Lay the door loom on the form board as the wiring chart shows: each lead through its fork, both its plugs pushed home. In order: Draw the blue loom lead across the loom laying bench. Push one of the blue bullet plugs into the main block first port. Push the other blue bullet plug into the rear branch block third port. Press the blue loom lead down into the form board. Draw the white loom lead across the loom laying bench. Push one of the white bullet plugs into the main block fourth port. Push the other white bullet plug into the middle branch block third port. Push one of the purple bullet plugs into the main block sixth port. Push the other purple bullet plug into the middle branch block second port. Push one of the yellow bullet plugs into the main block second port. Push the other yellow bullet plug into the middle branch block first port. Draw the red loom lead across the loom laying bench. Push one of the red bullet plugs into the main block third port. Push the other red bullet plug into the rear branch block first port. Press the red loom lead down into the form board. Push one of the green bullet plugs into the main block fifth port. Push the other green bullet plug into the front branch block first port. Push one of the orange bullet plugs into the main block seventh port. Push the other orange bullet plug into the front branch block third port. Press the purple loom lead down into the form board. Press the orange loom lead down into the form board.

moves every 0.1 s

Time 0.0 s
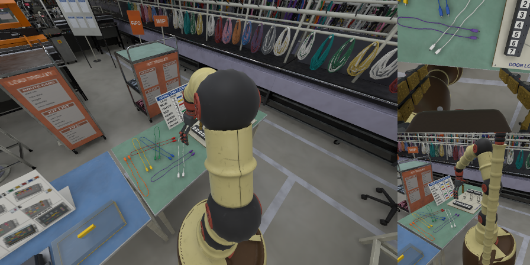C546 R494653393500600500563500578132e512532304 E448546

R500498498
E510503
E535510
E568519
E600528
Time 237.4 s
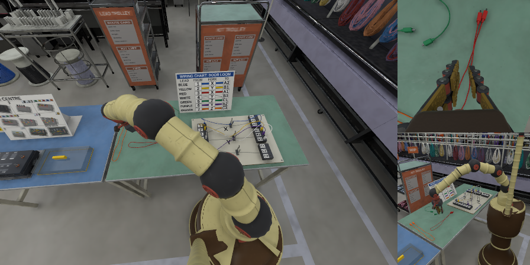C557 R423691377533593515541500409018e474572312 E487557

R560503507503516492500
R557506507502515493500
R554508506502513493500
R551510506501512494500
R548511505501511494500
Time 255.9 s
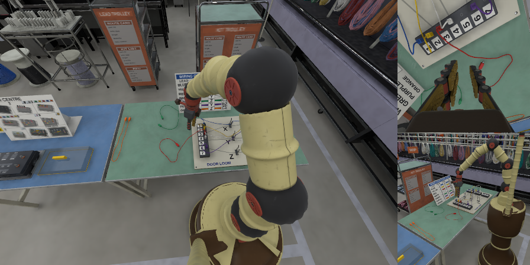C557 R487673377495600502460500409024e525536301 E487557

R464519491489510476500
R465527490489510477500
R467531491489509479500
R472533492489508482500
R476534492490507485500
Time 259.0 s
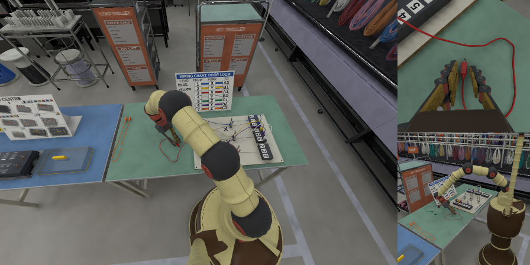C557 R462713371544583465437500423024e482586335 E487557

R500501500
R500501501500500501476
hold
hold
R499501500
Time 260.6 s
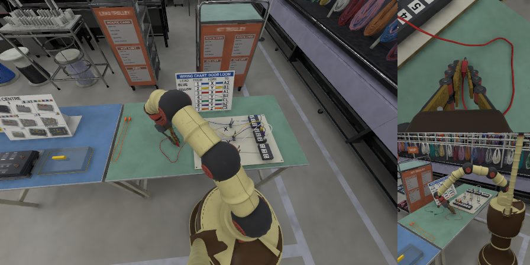C557 R462711371543583465437500423012e483584333 E487557

R503455499500499500500
R509449502500496500500
R516449505500492500500
R527452509501487501500
R535456513501483501500
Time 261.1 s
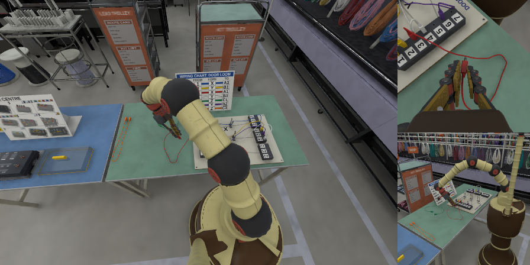C557 R468688374545584470445500416012e490567327 E487557

R543460515501479502500
R548464518501477502500
R553468520501475502500
R556473522501474502500
R559479522501475502500
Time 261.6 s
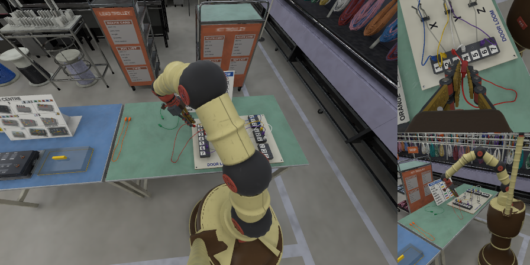C557 R492671383549587491483499401011e506550317 E487557

R560485522501476501500
R562496519501479499500
R562506515501482497500
R561517512501485495500
R559523511502488494500
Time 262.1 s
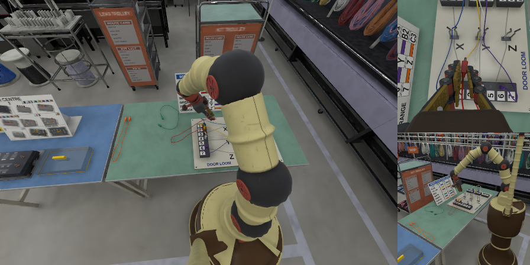C557 R519670391549587507515500401012e520543312 E487557

R558526511502490495500
R557524512501491496500
R553521515498492497500
R548518518494493497500
R542514522492494496500
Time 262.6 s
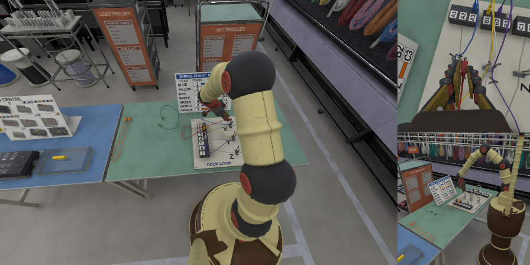C557 R549683399553583513532495405012e528548320 E487557

R536512523491496496500
R530510522490497495500
R526508519491497496500
R519505514494498497500
R512502508496499498500
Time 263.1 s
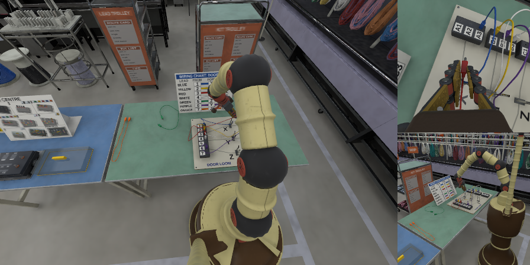C557 R564688408558582503536478409012e533557332 E487557

R506500503
hold
hold
Re497502508
hold
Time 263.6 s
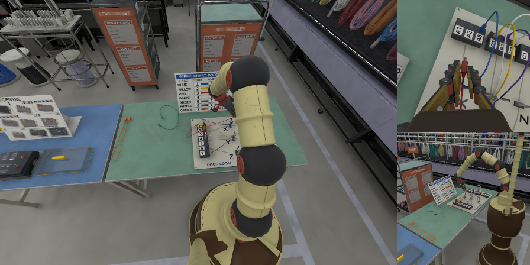C557 R565689410559581502536476410012e533558334 E487557

hold
hold
R501503498499500499500
R503508497498500498500
R506516498497500498500
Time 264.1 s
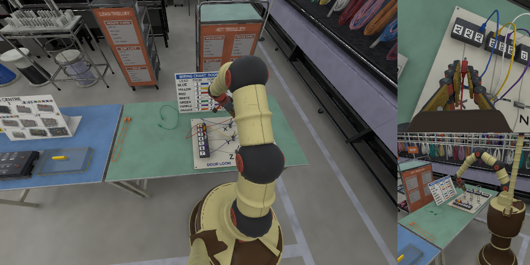C557 R565691410560580501536474410012e533560336 E487557

R510520501496500498500
R514524503496500498500
R516524506497500498500
R519522507498500499500
R521517509498499499500
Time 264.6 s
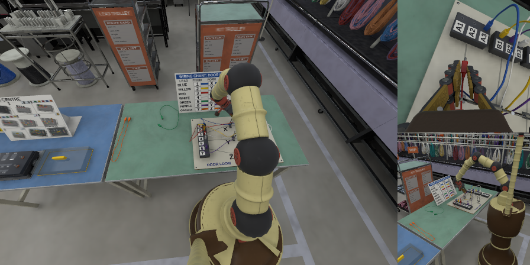C557 R572703412562578495534467412012e535570344 E487557

R525507515500499500500
R528497522503500502500
R531488527505503506500
R531483527505507512500
R529480524504511519500
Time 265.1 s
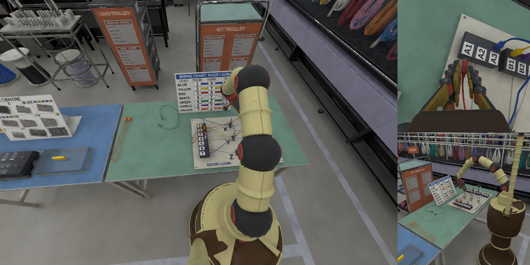C557 R586702423556583495533473409012e546573348 E487557

R526479520503514525500
R526482514503516528500
R528486509503516529500
R531489503503515529500
R532491499503515530500
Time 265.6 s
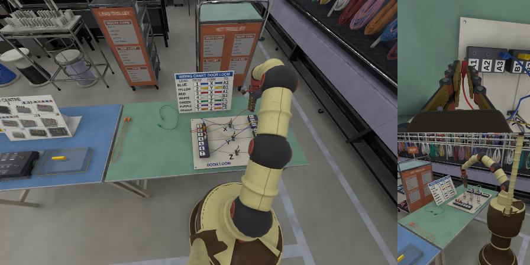C557 R599695430515598491518488402011e568574347 E487557

R533493496503514530500
R534495494503512529500
R536499492503508528500
R537503491502506527500
R538508490502504526500
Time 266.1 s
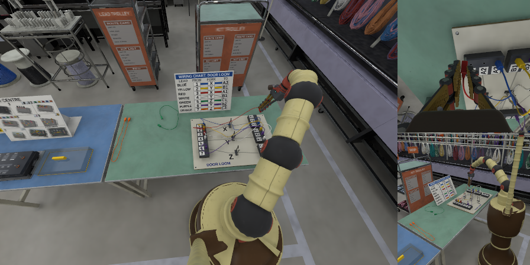C557 R618694428461592498500498400011e595590345 E487557

R535509490502503526500
R517507489502503528500
R496503490502504530500
R480500490501503525500
R473497491501502517500
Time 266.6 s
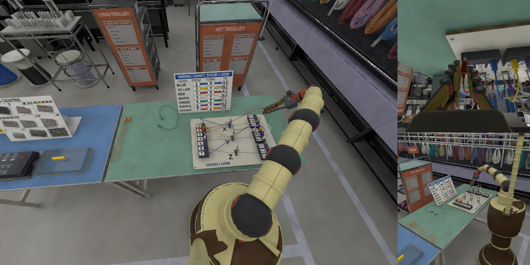C557 R625697424426567504495501400011e612622342 E487557

R472496492500501511500
R475497493500501508500
R482499495500501505500
R489499497500501503500
R494498498500500502500
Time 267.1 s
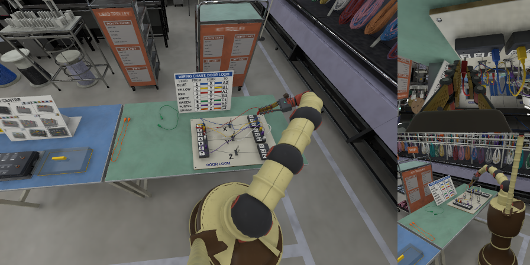C557 R615696422416554507492501400011e611617342 E487557

hold
hold
hold
hold
hold
R498498497
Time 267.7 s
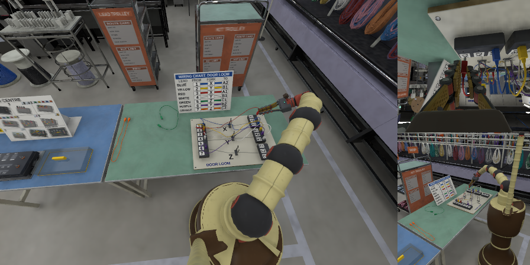C557 R614697422416553506493500400011e611618342 E487557

R496498497
hold
hold
hold
R499496499504500500500
R499494499507500499500
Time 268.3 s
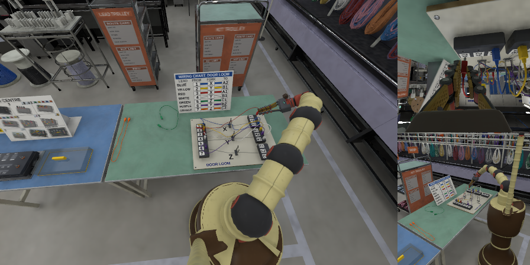C557 R613697422416553507493502400011e611616342 E487557

R499494499506500499500
hold
R499499498501500500500
R499498499
hold
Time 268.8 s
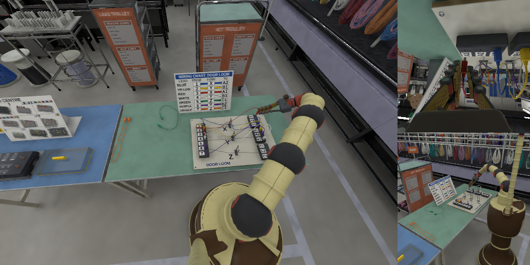C557 R614696422416553510493508401011e611613341 E487557

hold
hold
R499504497
R498510497
R497511497
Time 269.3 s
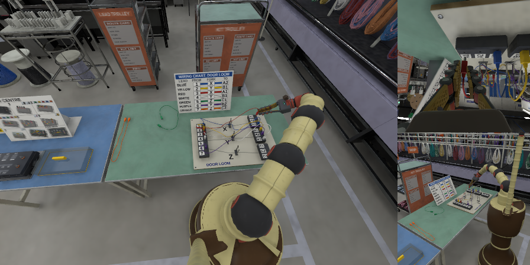C557 R613698422416553510493508401011e611614342 E487557

R496506499
R497503499
R498502498
hold
hold
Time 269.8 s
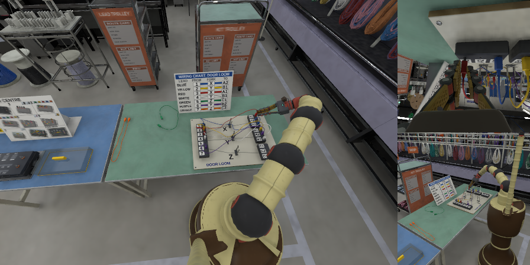C557 R613701422416553510493508401011e611616342 E487557

R499501498
R499502498
R498504498
R497505498
R497507498
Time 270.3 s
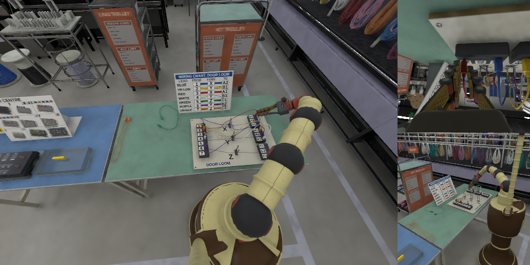C557 R613701422416553511492508401012e611617342 E487557

R497508498
R496510498
R496512498
R495511499
R495513498
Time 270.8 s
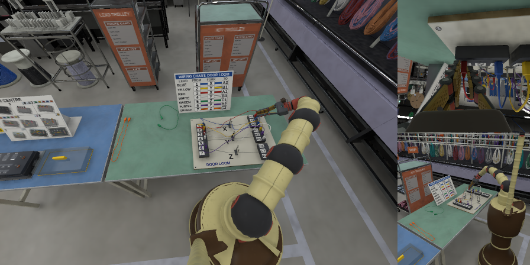C557 R613703423415552511493508401011e612620343 E487557

R499499499500500500500
R498498499500500499500
hold
hold
hold
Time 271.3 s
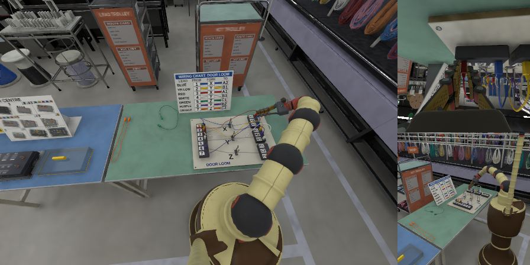C557 R613703422416553510493508401011e611619342 E487557

hold
R497499498500501499500
hold
hold
hold
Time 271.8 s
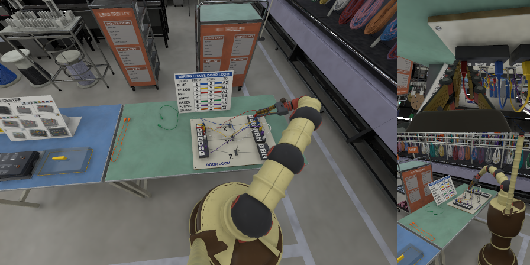C557 R612703422416554511492508401011e611617342 E487557

R499498498
hold
hold
hold
R498498498500500500510
R498498498500500500507
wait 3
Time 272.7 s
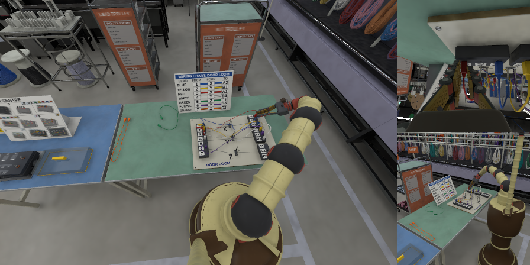C557 R612703422416553511492508401013e611617342 E487557

hold
hold
R500498499
R502497499
R507495498497500500500
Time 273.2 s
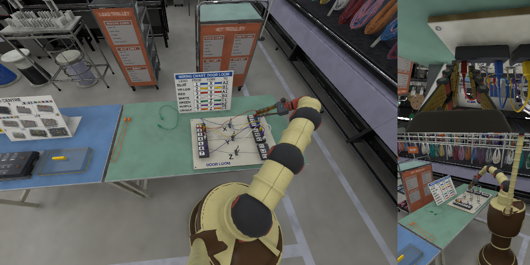C557 R613703422416553511492508401019e611617342 E487557

R512488497495500500500
R514476497494500500500
R509464496495500499507
R496455496497499497500
R481452496499498494500
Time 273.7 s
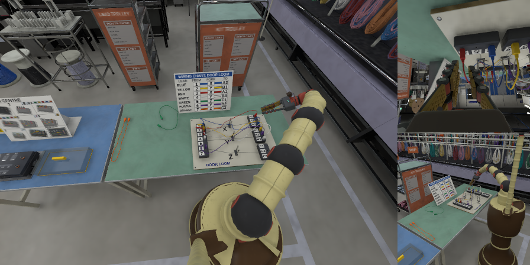C557 R617691421417555506492499400019e611613341 E487557

R469452495500498490500
R463459494500497485500
R458471493499496481500
R455482493499495477500
R455488494500494476500
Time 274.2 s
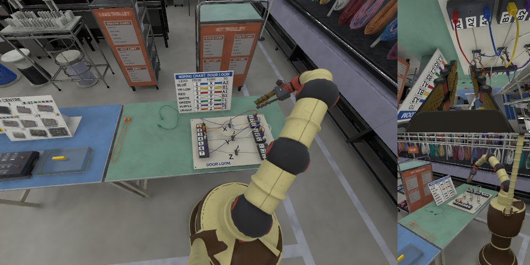C557 R599674419435576501497500400026e592576337 E487557

R456490494500494475500
R456493492497494476500
R459496492491494478500
R466500493479494481500
R476503495472496486500
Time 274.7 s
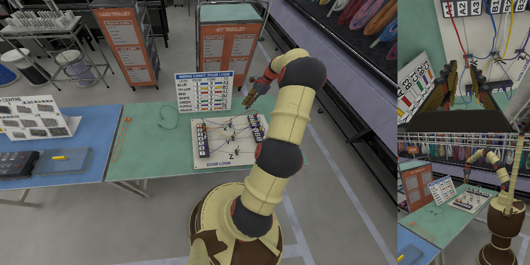C557 R579671417470594484506485401026e570562338 E487557

R486504497474497491500
R493503496482498495500
R497499495
hold
R499496496500500500500
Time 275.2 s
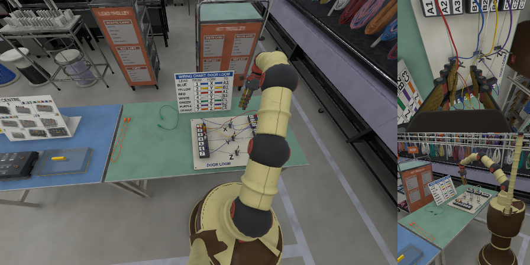C557 R575673415479589459507459409026e565573347 E487557

hold
R499500499501500500500
R499501496506500501500
R500502491512500502500
R501502486520500502500
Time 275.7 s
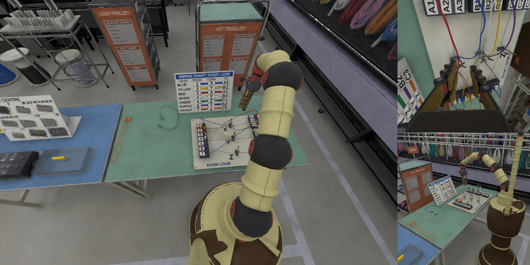C557 R575674413478591466507467406026e565568342 E487557

R501503483526500502500
R501503483528500502500
R502503485525501502500
R501503489519501501500
R501502493512500501500
